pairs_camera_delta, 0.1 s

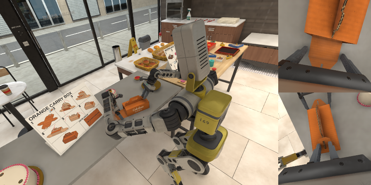R 37 31 1097, -39 85 36, -42 -51 75, 24. L -154 167 1082, 33 68 65, 42 51 -75, 110. Base. Camera 781, -10 -79 -60

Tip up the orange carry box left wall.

R: position x=+0 y=+1 z=+1 rotation rx=+0.0 ry=+0.1 rz=-0.2 | L: position x=+0 y=+2 z=+2 rotation rx=+0.1 ry=+0.0 rz=+0.0 grip=+1 | base forward=+0 left=+0 turn_left=+0.0
